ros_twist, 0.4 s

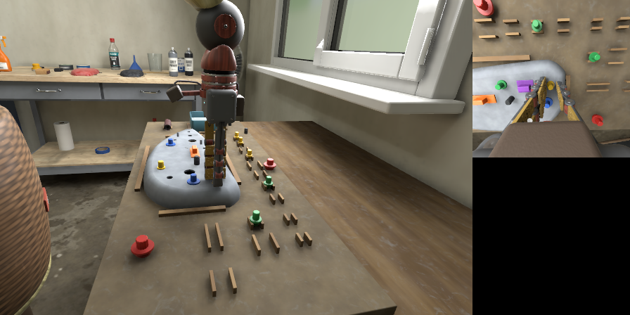R 502 -169 79, 0 1 -100, -39 -92 -1, 23. Base. Camera 236 -586 326, 56 73 -39, 81 -59 5

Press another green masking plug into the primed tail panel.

twist: {linear: {x: 0.000, y: -0.002, z: 0.030}, angular: {x: 0.00, y: 0.00, z: 0.00}}
gripper: {position: 0.023}
cmd_vel: {linear: {x: 0.000, y: 0.000}, angular: {z: 0.000}}
